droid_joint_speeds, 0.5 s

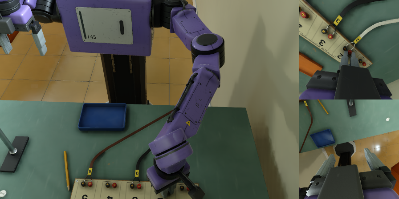R joints 151 44 64 108 -4 -120 98, 390 -165 270, 0 0 -100, 0 -100 0, 94. L joints 98 27 76 49 -44 -106 -90, 662 263 36, 0 0 -100, -58 81 0, 11. Torso joints 606. Base. Camera 962 253 722, -67 -7 -74, -10 99 -1

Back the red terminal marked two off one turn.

[0.00, 0.00, 0.00, 0.00, 0.00, 0.00, 0.00, 0.00, 0.22, 0.06, -0.41, 0.21, 0.20, 0.23, 2.04, 1.00, -0.001, 0.000, 0.000, 0.000]
